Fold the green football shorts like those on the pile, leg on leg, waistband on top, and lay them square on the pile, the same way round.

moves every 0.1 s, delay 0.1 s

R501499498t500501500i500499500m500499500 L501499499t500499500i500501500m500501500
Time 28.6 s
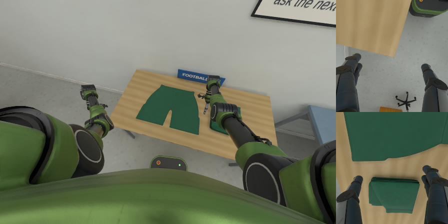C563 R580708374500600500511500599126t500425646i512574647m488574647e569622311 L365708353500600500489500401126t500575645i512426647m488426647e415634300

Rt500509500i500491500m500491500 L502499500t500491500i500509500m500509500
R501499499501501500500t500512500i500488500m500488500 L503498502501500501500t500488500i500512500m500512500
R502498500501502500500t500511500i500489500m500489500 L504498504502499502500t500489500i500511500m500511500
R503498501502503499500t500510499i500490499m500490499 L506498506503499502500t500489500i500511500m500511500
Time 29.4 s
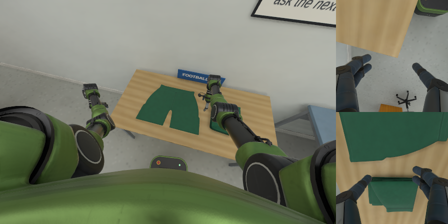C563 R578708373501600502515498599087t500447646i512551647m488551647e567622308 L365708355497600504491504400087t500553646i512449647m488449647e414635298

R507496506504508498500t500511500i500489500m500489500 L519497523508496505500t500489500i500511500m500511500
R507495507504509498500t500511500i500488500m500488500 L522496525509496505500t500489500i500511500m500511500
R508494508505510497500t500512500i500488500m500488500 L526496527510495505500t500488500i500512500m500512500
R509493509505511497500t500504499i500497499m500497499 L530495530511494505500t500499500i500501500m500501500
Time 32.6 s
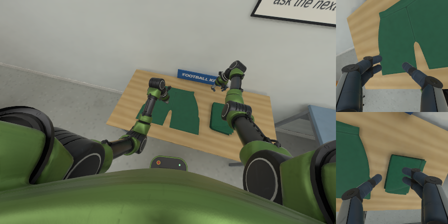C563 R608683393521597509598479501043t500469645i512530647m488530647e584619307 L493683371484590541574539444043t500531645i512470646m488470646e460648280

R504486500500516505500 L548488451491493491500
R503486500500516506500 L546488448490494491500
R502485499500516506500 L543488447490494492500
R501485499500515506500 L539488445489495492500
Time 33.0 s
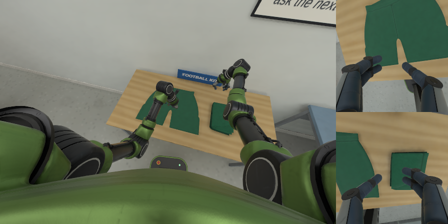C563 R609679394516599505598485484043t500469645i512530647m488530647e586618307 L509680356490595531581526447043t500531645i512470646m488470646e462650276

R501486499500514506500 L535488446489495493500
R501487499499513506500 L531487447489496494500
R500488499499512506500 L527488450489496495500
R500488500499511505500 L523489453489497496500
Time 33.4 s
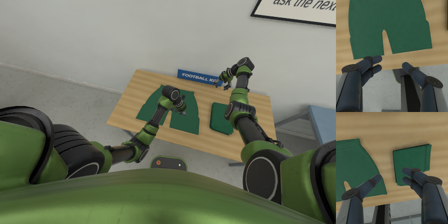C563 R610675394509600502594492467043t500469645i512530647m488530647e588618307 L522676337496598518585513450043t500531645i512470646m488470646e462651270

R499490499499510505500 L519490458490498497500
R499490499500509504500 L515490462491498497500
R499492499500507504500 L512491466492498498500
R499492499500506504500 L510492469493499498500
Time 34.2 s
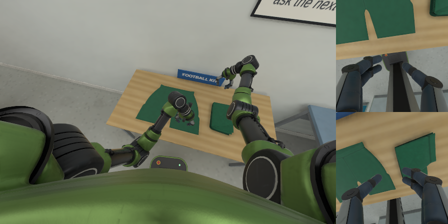C562 R606670402501600500589499455043t500469645i512530647m488530647e587617314 L527671323499600502588502453043t500531645i512470646m488470646e460651271

R498497498500502501500 L501497491498500499500
R498498498 L500498494
hold
hold
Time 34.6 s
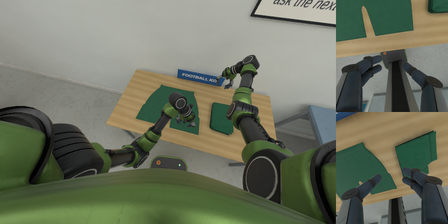C563 R610670394500600500588500452043t500469645i512530647m488530647e589617306 L531670314500600500587500451043t500531645i512470646m488470646e462652265

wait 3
R498498498 L498499499
R497497497
L498499498
hold
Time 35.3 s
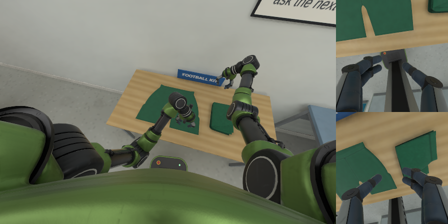C563 R610670394500600500588500452043t500469645i512530647m488530647e589617306 L530670314500600500587500451043t500531645i512470646m488470646e462652265

hold
hold
hold
B503505502
B507512505
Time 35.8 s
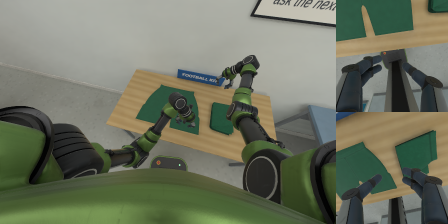C562 R606670401500600500588500453043t500469645i512530647m488530647e587617313 L528670320500600500588500453043t500531645i512470646m488470646e460651271

B512522508
B517530511
L494500502 B522539513
B526546516
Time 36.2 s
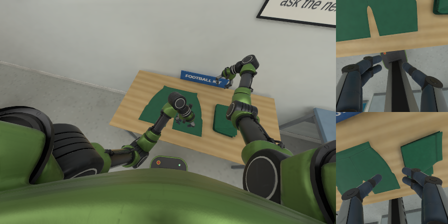C563 R601670401500600500588500453043t500469645i512530647m488530647e579618315 L523671320500600500588500453043t500531645i512470646m488470646e452652272

R498499500 B529552518
B531556520
B532559522
B533561522
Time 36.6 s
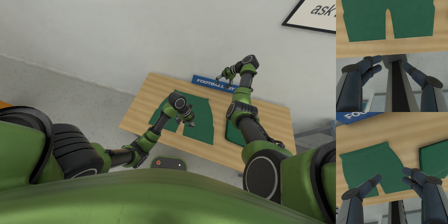C563 R602672398500600500588500452043t500469645i512530647m488530647e582619310 L523672318500600500588500452043t500531645i512470646m488470646e455653269

B534562522
B533561522
B532558521
B530553520
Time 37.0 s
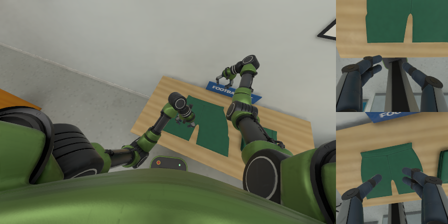C563 R602673402500600500589500454043t500469645i512530647m488530647e583620313 L524673320500600500588500453043t500531645i512470646m488470646e457655269

B527548518
B523542515
B519535512
B515526509
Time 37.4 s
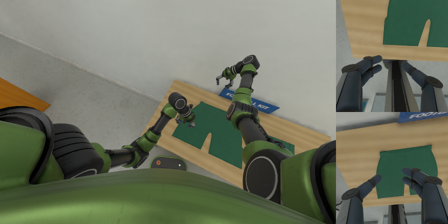C563 R603670396500600500588500453043t500469645i512530647m488530647e584618307 L524671316500600500588500452043t500531645i512470646m488470646e457652266

B510517507
B505508503
hold
hold
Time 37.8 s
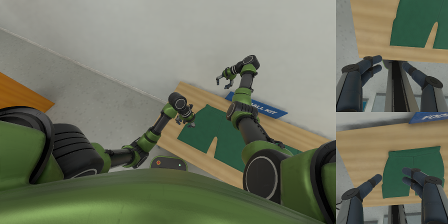C563 R604671392500600500588500452043t500469645i512530647m488530647e585619304 L525671313500600500587499451043t500531645i512470646m488470646e457653263

hold
hold
hold
hold
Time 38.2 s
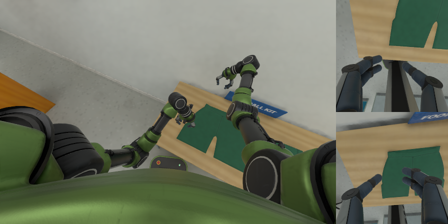C563 R603674395500600500588500453043t500469645i512530647m488530647e583621307 L525674314500600500588500453043t500531645i512470646m488470646e457655264

hold
hold
hold
R499499498 L500500498
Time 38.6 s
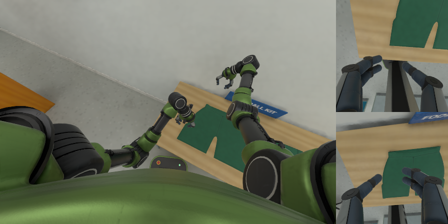C563 R603673394500600500588500453043t500469645i512530647m488530647e585621306 L525674313500600500588500453043t500531645i512470646m488470646e458655263

R499502499e500501502 L499503499e501503501
R498507499e500505502 L498508500e501508501
R498513499e500512502 L498513500e501514502
R498518499e500518502 L498519499e501520501
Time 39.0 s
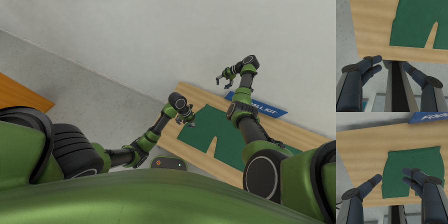C564 R600670390500600500589500453043t500469645i512530647m488530647e582617302 L523670309500600500588500453043t500531645i512470646m488470646e455651259

R499524499e500523502 L499524499e501525501
R499529499e500526502 L499530499e500528500
R499533499e500527502 L499533499e499529500
R499532499e500527502 L499534499e499529499
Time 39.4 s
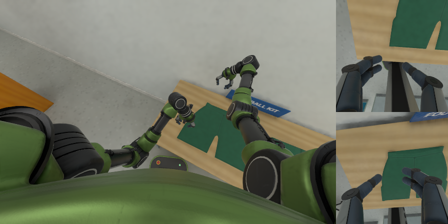C563 R606672397500600500588500452043t500469645i512530647m488530647e586620309 L527672317500600500588500452043t500531645i512470646m488470646e459654267

R498530499e500527502 L498531499e500529500
R498528498e500527502 L498529499e500529501
R498528498e500527501 L499528499e501528501
R499528498e500526501 L499528499e501528501
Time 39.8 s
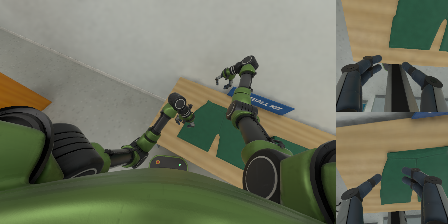C563 R605672396500600500588500453043t500469645i512530647m488530647e586619308 L527672315500600500588500453043t500531645i512470646m488470646e459653265

R499527499e501526502 L499527499e501528501
R499527499e501526502 L499528499e501528501
R499526499e500526502 L499527499e501528501
R499526499e500526502 L499527499e501528501
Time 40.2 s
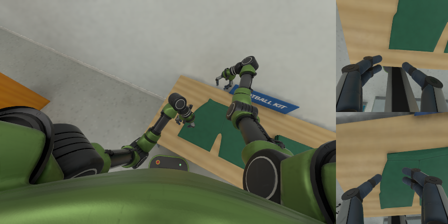C563 R605674396500600500588500453043t500469645i512530647m488530647e586620308 L527675316500600500588500452043t500531645i512470646m488470646e458654266

R499527499e500526502 L499527499e501528501
R499528499e500526502 L499528499e500528501
R499527498e500526501 L499528499e501528501
R499527498e500526501 L499528499e500528501
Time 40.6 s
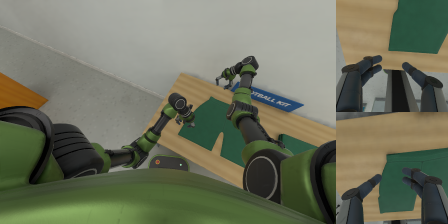C563 R608672395500600500588500452043t500469645i512530647m488530647e588618307 L529673314500600500588500452043t500531645i512470646m488470646e461652265

R498525498e500526501 L499527499e501528501
R498525499e500526502 L499526499e501528501
R498527499e500526502 L499527499e501528501
R499527499e500526502 L499527499e501528501
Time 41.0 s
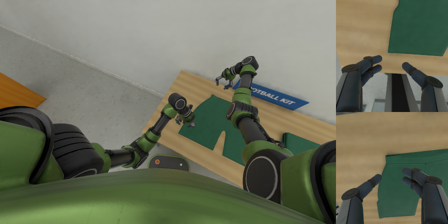C563 R607673394500600500588500452043t500469645i512530647m488530647e587621307 L528674314500600500588500452043t500531645i512470646m488470646e460655265

R499527499e501526502 L499527499e500528501
R499526499e501526502 L499528499e500528501
R499526499e500526502 L499527499e501528501
R499526499e500526502 L499527499e501528501
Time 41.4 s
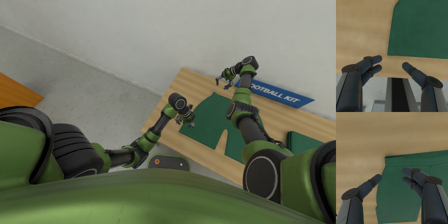C563 R606674391500600500588500452043t500469645i512530647m488530647e586620303 L527674311500600500588500452043t500531645i512470646m488470646e458654261

R499524499e500526501 L498525499e501528502
R499521499e500526502 L499521499e502528503
R499516499e500521502 L499516499e502522503
R499510499e500513501 L499510499e502514502
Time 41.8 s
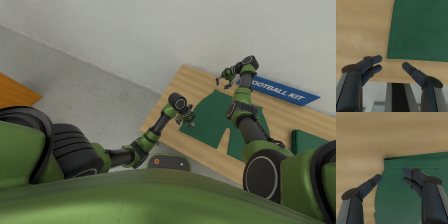C564 R603673396500600500588500453043t500469645i512530647m488530647e584620308 L525674315500600500588500452043t500531645i512470646m488470646e457655265

hold
hold
hold
R499501499 L499502499
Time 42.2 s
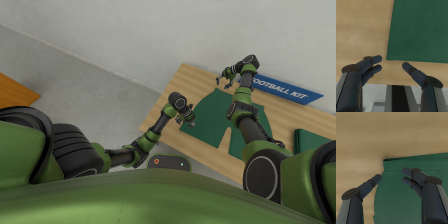C563 R606671397500600500588500453043t500469645i512530647m488530647e587619309 L528671316500600500588500452043t500531645i512470646m488470646e461653267

R499502499 L500503499
R500505499 L501506498
R501508498 L502509497
R501513497 L503514495
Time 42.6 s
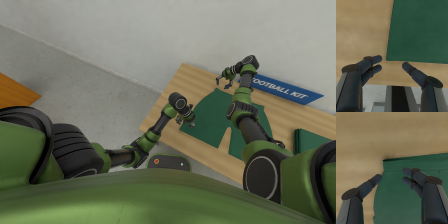C563 R606674396500600500588500453043t500469645i512530647m488530647e587620308 L528674315500600500588500453043t500531645i512470646m488470646e460655265

R501516497 L503517495
R501519498 L504519495500499500500
R502519498 L504520495
R501520498 L503521495
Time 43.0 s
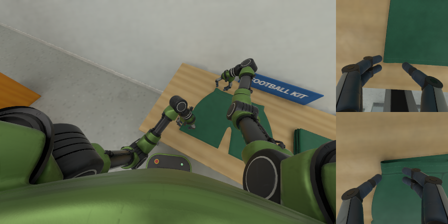C563 R606679395500600500588500453043t500469645i512530647m488530647e587620308 L529679313500600500588500453043t500531645i512470646m488470646e459655263

R501519498 L502521496
R500517498 L502519497
R500514498 L501516497
R499510498 L501511498
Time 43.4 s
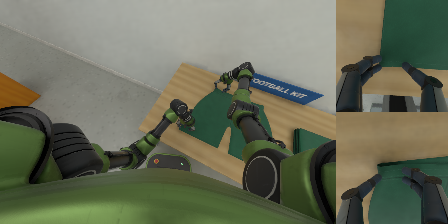C563 R607686395500600500588500453043t500469645i512530647m488530647e588619308 L530687312500600500588500453043t500531645i512470646m488470646e457655261

R499507499 L500507498
hold
L499502499
hold
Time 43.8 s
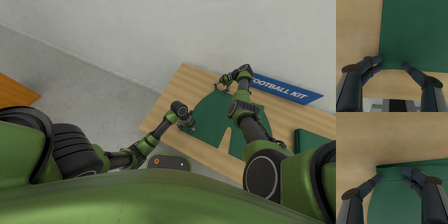C563 R607688395500600500588500453043t500469645i512530647m488530647e588619308 L531688312500600500588500453043t500531645i512470646m488470646e457656261

hold
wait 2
R499500499 L499501499
R499501499 L499502499
R499502499 L499504499
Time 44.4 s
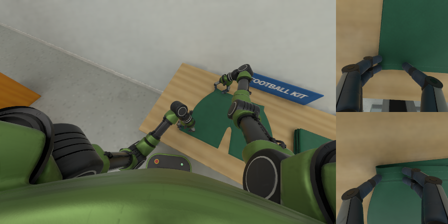C563 R607688395500600500588500453043t500469645i512530647m488530647e588619308 L531689312500600500588500453043t500531645i512470646m488470646e457656261

R499503499 L499504499
R499503499 L499504499
R499503498 L499504499
L499504500
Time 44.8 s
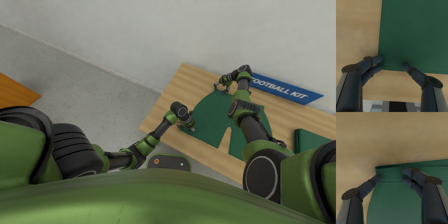C563 R607690395500600500588500453043t500469645i512530647m488530647e588618309 L531690312500600500588500453043t500531645i512470646m488470646e456656260

L499505499
R499501499
L499504499
R499501500 L499503500t500501501
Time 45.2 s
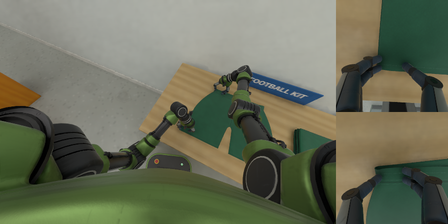C563 R607690395500600500588500453043t500469645i512530647m488530647e588618309 L531691312500600500588500453043t500531645i512470646m488470646e457656261

R499502499
Lm500499501
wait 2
R500502499t500505500i500495500m500495500 L500503499t500495500i500505500m500505500
R501502498
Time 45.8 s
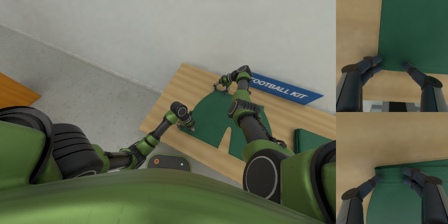C563 R608690395500600500588500453043t500469645i512530647m488530647e588618310 L531690312500600500588500453043t500531645i512470646m488470646e457656261

R502503498t500505500i500495500 L501503498
R502503497t500505500i500495500m500495500 L502503498t500495500i500505500m500505500
Rt500505500i500495500m500495500 L502503498t500495500i500505500m500505500
R502502497t500505500i500495500m500495500 L502503498t500495500
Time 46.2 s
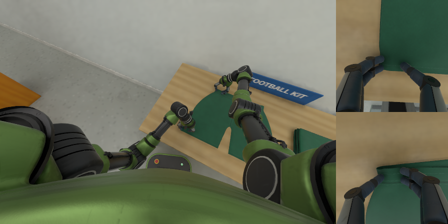C563 R608690395500600500588500453032t500475646i512525647m488525646e589618310 L532690312500600500588500453032t500526645i512476646m488476646e457656261

R502503497t500505500i500495500m500495500 L502504498t500495500i500505500m500504500
R502503497t500505500i500495500m500495500 L502504498t500495500i500505500m500504500
R502503497t500505500i500495500m500495500 L502504497t500495500m500504500
R502503497t500505500i500495500m500495500 L502503497t500496500i500505500m500504500
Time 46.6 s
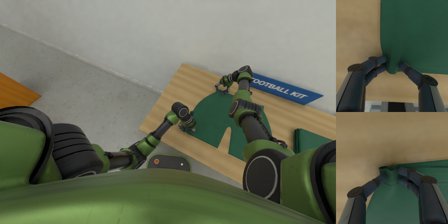C563 R609690395500600500588500453024t500480646i512521647m488521646e589618310 L533690312500600500588499453024t500521645i512480646m488480646e457656261

R502503497t500506500i500495500m500495500 L502504497t500496500i500505500m500504500
R502503496t500506500i500495500m500495500 Lt500496500i500505500m500504500
R502503496t500506500i500495500m500495500 L501504498t500496500i500505500m500504500
R502503496t500506500i500495500m500495500 L502504498i500505500
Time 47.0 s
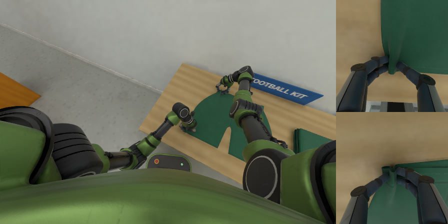C563 R610690394500600500588500453015t500485646i512517647m488517647e590618309 L534690311500600500588500453015t500517645i512485646m488485646e458656261

R503503497t500506500i500495500m500495500 L502504497t500496501i500505500m500504501
R503503497t500506500i500495500m500495500 L502503497i500505500
R502503497t500507499i500494500m500495500 Lt500496501i500505500m500504501
Rt500501499i500494500m500495500 L501504498t500495500i500501500m500505500
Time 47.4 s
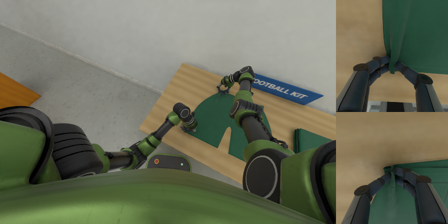C563 R611690394500600500588500453006t500490647i512513647m488513647e590618309 L535690311500600500588500453009t500514646i512488647m488487647e458655261

Rt500501499i500494500m500494500 Lt500499499i500500499m500506499
R500503498i500498499m500494499 Lt500500499m500507499
Rm500493499 Lt500493497i500508497m500507497
Rt500508497i500493498m500494498 Lt500480491i500517493m500515493
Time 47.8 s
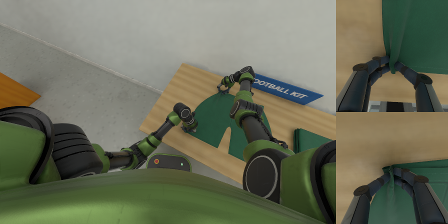C563 R612690394500600500588500453005t500488647i512510647m488510647e590618309 L535690311500600500588500453008t500514645i512487647m488490647e458655262

Rt500520490i500484493m500485493 L499503499t500470483i500525488m500522488
Rt500530482i500476488m500477488 Lt500470482i500524488m500524487
Rt500532479i500474486m500475486 L498503499
hold
L498504499
hold
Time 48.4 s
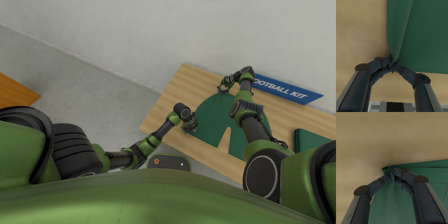C563 R611690393500600500588500453001t500490645i512509646m488508646e590618309 L535690311500600500588500453000t500508643i512492645m488493646e458655261

hold
R499501499 L499502499
R499500499 L499500498
R499498499 L499497498
R499496499 L499493498
R499492498 L500487498
R500488498 L502482498
